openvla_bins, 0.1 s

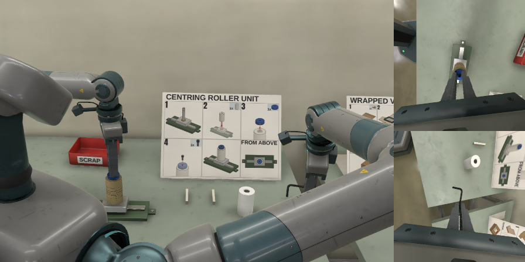R 300 148 1154, 5 68 73, 20 -73 66, 4. L -243 115 1258, -3 90 43, -30 -42 85, 16. Base. Camera 1625, 3 -90 -43

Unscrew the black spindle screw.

128 128 128 128 128 128 0 128 128 128 128 114 121 0 128 128 128
